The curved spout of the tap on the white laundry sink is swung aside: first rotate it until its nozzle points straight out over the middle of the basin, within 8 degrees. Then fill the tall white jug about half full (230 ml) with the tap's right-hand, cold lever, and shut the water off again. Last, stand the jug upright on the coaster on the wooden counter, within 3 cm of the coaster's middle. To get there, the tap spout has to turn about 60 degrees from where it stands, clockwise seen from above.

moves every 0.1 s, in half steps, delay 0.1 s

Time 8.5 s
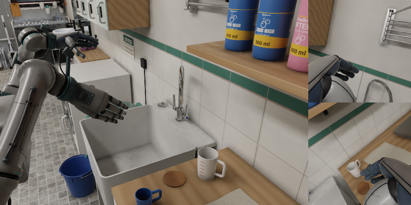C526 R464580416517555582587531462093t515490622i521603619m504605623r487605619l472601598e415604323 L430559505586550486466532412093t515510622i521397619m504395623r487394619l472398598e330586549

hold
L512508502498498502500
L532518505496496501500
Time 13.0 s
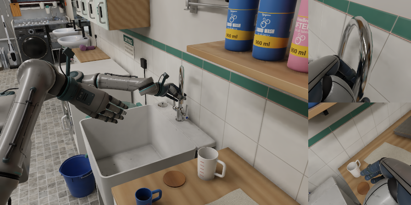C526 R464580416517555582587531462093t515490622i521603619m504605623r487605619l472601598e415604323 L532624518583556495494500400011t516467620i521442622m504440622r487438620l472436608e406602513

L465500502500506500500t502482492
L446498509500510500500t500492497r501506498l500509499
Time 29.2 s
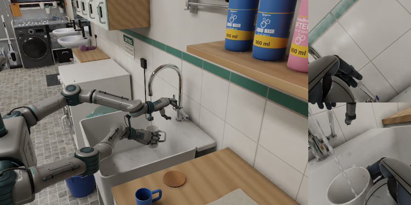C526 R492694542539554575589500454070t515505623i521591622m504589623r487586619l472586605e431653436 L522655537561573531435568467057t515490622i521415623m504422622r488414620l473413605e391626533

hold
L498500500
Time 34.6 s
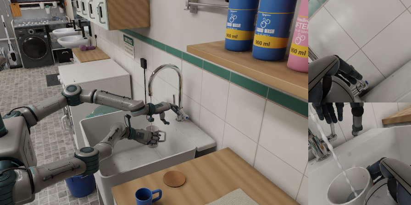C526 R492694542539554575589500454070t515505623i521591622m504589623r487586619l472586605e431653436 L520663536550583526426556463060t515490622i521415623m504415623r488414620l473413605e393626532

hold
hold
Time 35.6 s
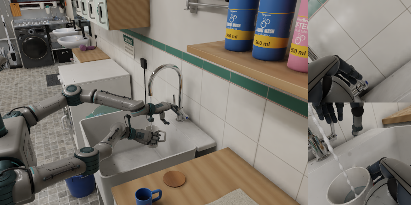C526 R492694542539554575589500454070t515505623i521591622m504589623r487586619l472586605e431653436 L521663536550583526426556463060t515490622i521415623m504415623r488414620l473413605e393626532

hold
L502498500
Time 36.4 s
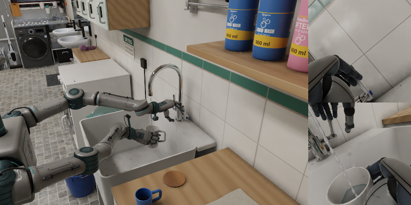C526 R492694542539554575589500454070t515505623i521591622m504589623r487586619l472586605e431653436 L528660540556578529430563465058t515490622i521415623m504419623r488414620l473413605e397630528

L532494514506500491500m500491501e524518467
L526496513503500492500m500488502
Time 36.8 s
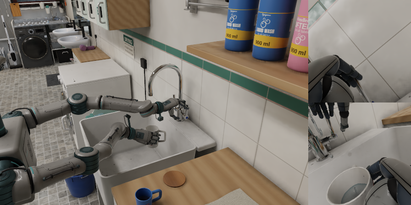C526 R492694542539554575589500454070t515505623i521591622m504589623r487586619l472586605e431653436 L534659543561573532435569467055t515490622i521415623m504425621r488414620l473413605e402634522

L515504507500500498500m500477502
L510506504m500473503
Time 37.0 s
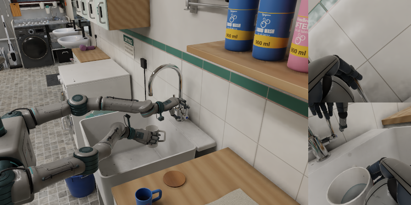C526 R492693542539553575589500454070t515505623i521591622m504589623r487586619l472586605e431653436 L535658543562572532436570468053t515490622i521415623m504430620r488414620l473413605e403635520

L492504497499502504500m501470503
L476496488497502508500m501467502
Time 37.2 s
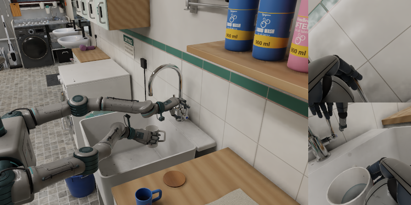C526 R492694541539553575589500454070t515505623i521591622m504589623r487586619l472586605e431653436 L535658543563571533437571468052t515490622i521415623m504430620r488414620l473413605e403635520

L463474478497500508500m501468500
L455454468497500508500m500474499
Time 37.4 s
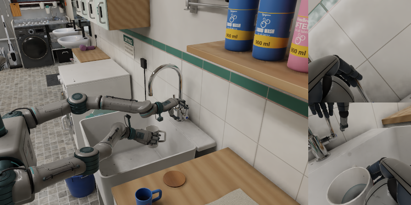C526 R492694542539554575589500454070t515505623i521591622m504589623r487586619l472586605e431653436 L533658542561572531435569467058t515490622i521415623m504418622r488414620l473413605e400632524

L461436465497502508500m500487499
L471422467497502508500m499512502e480452511
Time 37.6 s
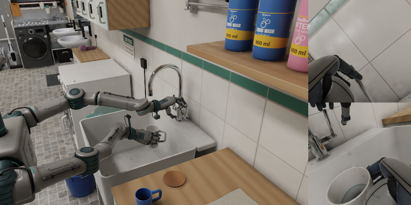C526 R492694542539554575589500454070t515505623i521591622m504589623r487586619l472586605e431653436 L528654539560574531434567467069t515490622i521415623m505396622r488414620l473413605e396627528

L479420468497500506500m499520502e486458502
L483426471497500504500m499519501e488462498
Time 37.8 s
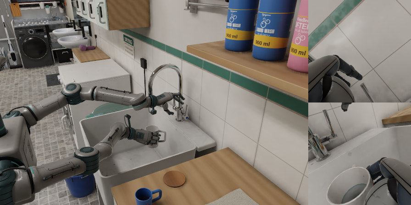C526 R492694542539554575589500454070t515505623i521591622m504589623r487586619l472586605e431653436 L525645535558576530432565466070t515490622i521415623m505395622r488414620l473413605e394622530

L486436477499500504500
L489452484499500504500m500504499
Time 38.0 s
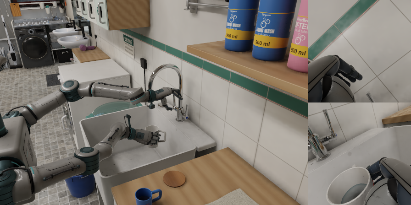C526 R492694542539554575589500454070t515505623i521591622m504589623r487586619l472586605e431653436 L523637532557577529431564466062t515490622i521415623m504411624r488414620l473413605e392618529

L493476491
L499492496
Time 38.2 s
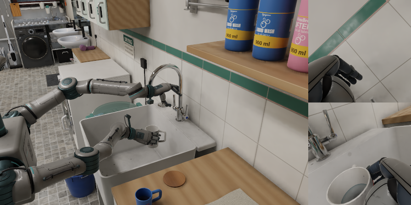C526 R492694542539554575589500454070t515505623i521591622m504589623r487586619l472586605e431653436 L522632530556578529431563465060t515490622i521415623m504414623r488414620l473413605e392615529

hold
hold
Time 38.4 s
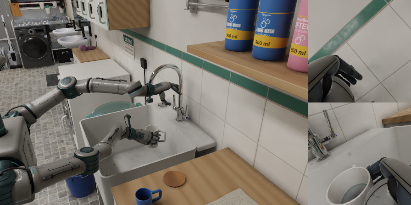C526 R492694542539554575589500454070t515505623i521591622m504589623r487586619l472586605e431653436 L521631530556578529430563465060t515490622i521415623m504415623r488414620l473413605e392614528

L498498500
R498488500e502490500 L498490500e500492502
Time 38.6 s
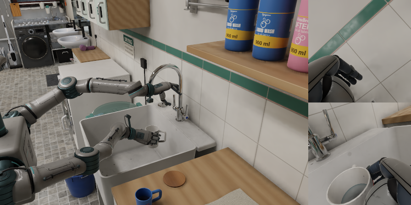C526 R492694542539554575589500454070t515505623i521591622m504589623r487586619l472586605e431653436 L521631530556578529430563465060t515490622i521415623m504415623r488414620l473413605e392614528

R498474500e502474500 L500476500e500478502
R500460498e500460500 L500462500e500462500
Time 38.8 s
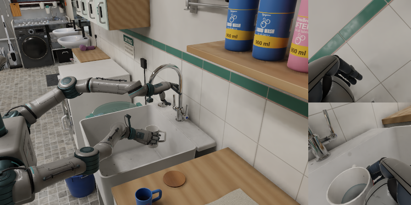C526 R492693542539554575589500454070t514505623i521591622m504589623r487586619l472586605e431652436 L521630530556578529430563465060t515490622i521415623m504415623r488414620l473413605e392613528

R500450498e502452498 L498450498e500454500
R498440498e505448497 L498442498e498450498
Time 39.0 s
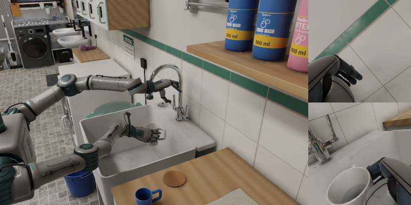C526 R492690542539554575589500454070t514505623i521591622m504589623r487586619l472586605e431648436 L522627530556578529430563465060t515490622i521415623m504415623r488414620l473413605e392609528

R498446500e504450499 L498448500e498452498
R500458500e500458500 L500458500e500460500
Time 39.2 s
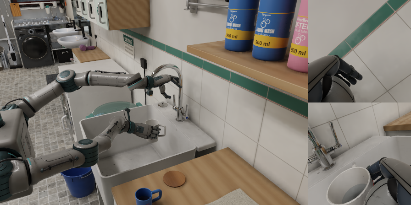C526 R492683542539554575589500454070t514505623i521591622m504589623r487586619l472586605e432642435 L521620530556578529430563465060t515490622i521415623m504415623r488414620l473413605e392604528

R500460500e500460500 L500460500e500460500
R500458500e500458498 L500460500e500458500
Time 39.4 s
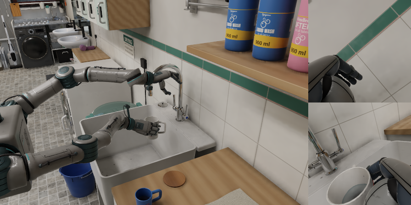C526 R492678542539554575589500454070t514505623i521591622m504589623r487586619l472586605e432637435 L521615530556578529430563465060t515490622i521415623m504415623r488414620l473413605e392599528

R498460498e500460500 L498460500e500460502
R498470500e496466501 L498472500e499466504
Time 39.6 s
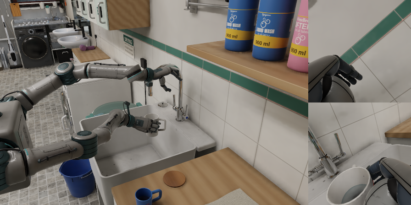C526 R492674542539554575589500454070t514505623i521591622m504589623r487586619l472586605e432633435 L521611530556578529430563465060t515490622i521415623m504415623r488414620l473413605e392595528

L500488500
R500498500
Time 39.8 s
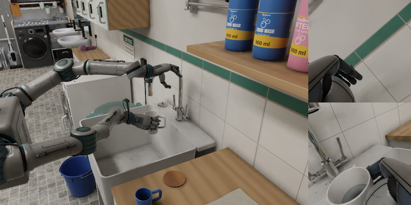C526 R492670542539554575589500454070t514505623i521591622m504589623r487586619l472586605e431629436 L521607530556578529430563465060t515490622i521415623m504415623r488414620l473413605e392591529

hold
hold
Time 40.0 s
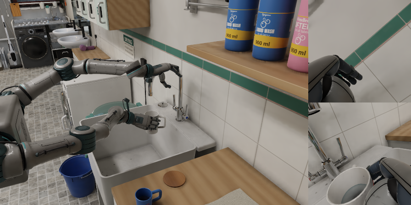C526 R492670542539554575589500454070t514505623i521591622m504589623r487586619l472586605e431628436 L521607530556578529430563465060t515490622i521415623m504415623r488414620l473413605e392590529

hold
R502492488 L485496493
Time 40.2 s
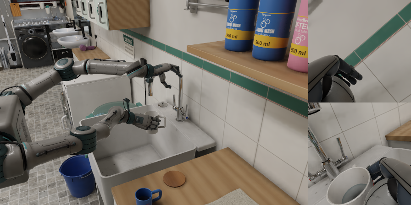C526 R492670542539554575589500454070t514505623i521591622m504589623r487586619l472586605e431628436 L522607530556578529430563465060t515490622i521415623m504415623r488414620l473413605e392590528

R504488476 L469494489
R508484465500498500500 L454492484500498502500
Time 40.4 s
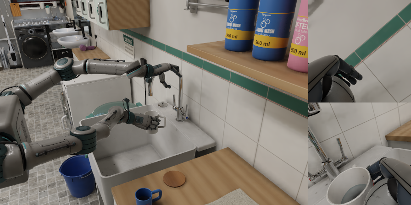C526 R492670541539554575589500454070t515505623i521591622m504589623r487586619l472586605e432628435 L520607529556578529430563465060t515490622i521415623m504415623r488414620l473413605e391590529

R507480459 L443490476497498504500
R509476449502498498500 L432488472497498504500
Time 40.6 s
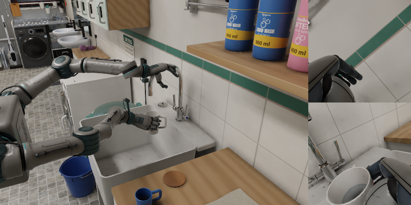C526 R493668537539554575589500454070t514505623i521591622m504589623r487586619l472586605e436626430 L516606528555578529430563465060t515490622i521415623m504415623r488414620l473413605e387588532

R510472441502496498500 L426488471499498504500
R516468430 L421490475499498506500e451480524
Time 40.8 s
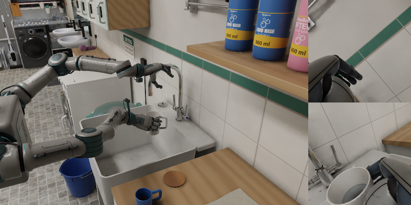C526 R494666532538553576589500455070t514505623i521591622m504589623r487586619l472586605e441624424 L509605525555579529430562464060t515490622i521415623m504415623r488414620l473413605e383585534

R517466424502496500500 L422492479497496506500e451484524
R518466418e534480406 L419492484497496506500e447486524
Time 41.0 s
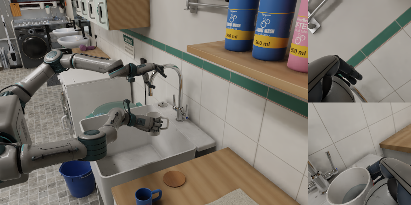C526 R496663525538552576590500456070t514505623i521591622m504589623r487586619l472586605e446621416 L500604522553579529430561463060t515490622i521415623m504415623r488414620l473413605e377583537

R519464414502496500500 L418494492497496508500
R519464412500494500500 L418496504496496510500
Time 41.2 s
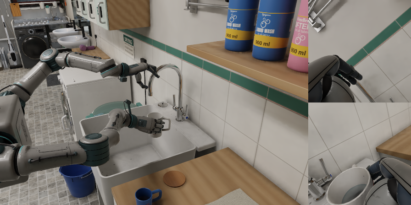C526 R497660518537552577590500457070t514505623i521591622m504589623r487586619l472586605e450619406 L494604521552580529430560462060t515490622i521415623m504415623r488414620l473413605e371581540

R519466412500494500500 L420498515496494510500
R517472412502496500500 L423502524497494508500
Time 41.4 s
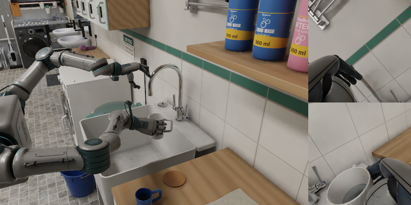C526 R500656506535552578591501459070t514505623i521591622m504589623r487586619l472586605e452616395 L482603520549582529428557460060t515490622i521415623m504415623r488414620l473413605e365580542

R519476410502496500500e497492400 L426504530496494510500
R520478408502496500500e490500403 L427506536496494510500
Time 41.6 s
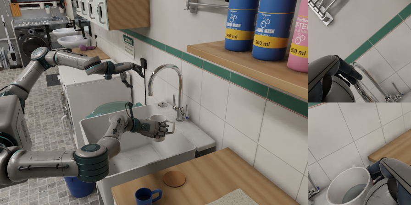C526 R501653496534551579592501460070t514505623i521591622m504589623r487586619l472586605e453614385 L474603523547584529428555457060t515490622i521415623m504415623r488414620l473413605e358581545

R520482406502496500500 L430506541496494510500
R520484408500494500500 L434506540496494510500
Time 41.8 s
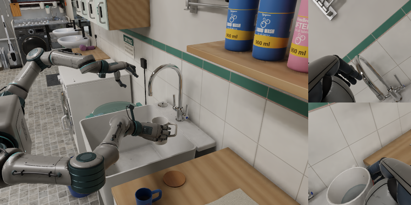C526 R503651486532551580592502462070t514505623i521591622m504589623r487586619l472586605e452614374 L466604527544585528427552455060t515490622i521415623m504415623r488414620l473413605e351583547

R522486408500494498500 L441506537497494508500
R520490408502496498500 L453506529497496508500
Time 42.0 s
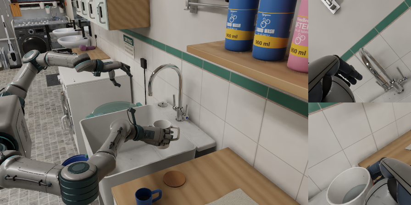C526 R506649476531551580593502463070t514505623i521591622m504589623r487586619l472586605e449614364 L459605531540587528427549453060t515490622i521415623m504415623r488414620l473413605e344586549

R518492408502496500500 L466504521497498506500
R520492406502496500500 L482500511
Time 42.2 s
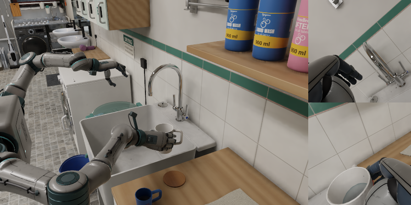C526 R508648466530550581594501465070t514505623i521591622m504589623r487586619l472586605e445614355 L453606534538588528426547451060t515490622i521415623m504415623r488414620l473413605e339589551

R520494408502496500500 L493500503
R518502416500496500500
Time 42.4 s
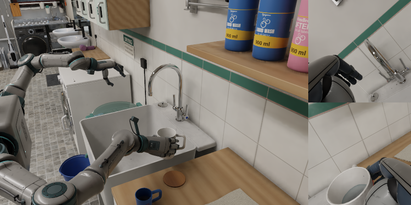C526 R510647456528549582594502466070t514505623i521591622m504589623r487586619l472586605e440613346 L451606536537589527426546451060t515490622i521415623m504415623r488414620l473413605e337590551

R517512424500496500500
R513526437
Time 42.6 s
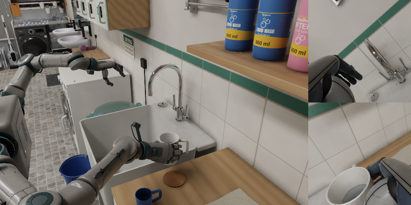C526 R512648447527549583595502468070t514505623i521591622m504589623r487586619l472586605e436613339 L451606536537589527426546451060t515490622i521415623m504415623r488414620l473413605e337590551

R510534453
R507538473
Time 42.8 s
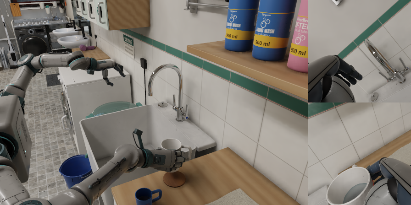C526 R513650439526549583595502469070t514505623i521591622m504589623r487586619l472586605e432614335 L451606536537589527426546450060t515490622i521415623m504415623r488414620l473413605e337590551

R502538488502498500500
R499532496
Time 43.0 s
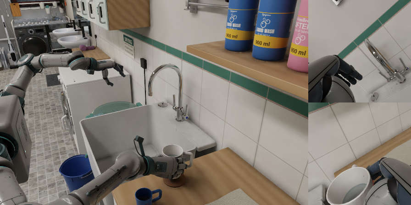C526 R514654436526549583595502469070t514505623i521591622m504589623r487586619l472586605e430615334 L451606536537589527426546450060t515490622i521415623m504415623r488414620l473413605e337590551

R500522498
R500510500
